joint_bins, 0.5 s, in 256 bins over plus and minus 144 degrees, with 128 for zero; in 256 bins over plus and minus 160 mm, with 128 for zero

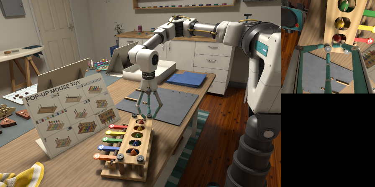R joints 100 36 -109 103 -89 74 -95, 474 -79 109, 1 0 -100, 95 -32 1, 36, tips 0 -25 200, 21 12 199, -21 12 199. Torso joints 340. Base. Camera 313 690 612, 23 -87 -44, -97 -23 -4

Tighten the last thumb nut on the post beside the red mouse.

128 128 128 128 128 128 95 38 128 132 128 125 126 127 131 126 128 128 128 128 128
